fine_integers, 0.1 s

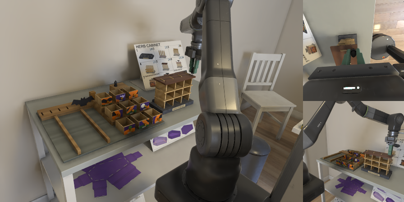R 522 -421 201, -1 1 -100, -100 0 1, 17. Base. Camera -162 448 547, 68 -58 -45, -62 -78 7
52154,-42070,20099,-22170,22209,173,1689,0,0,0

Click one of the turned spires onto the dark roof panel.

52052,-42126,19645,-22138,22177,79,8,-7,-20,0
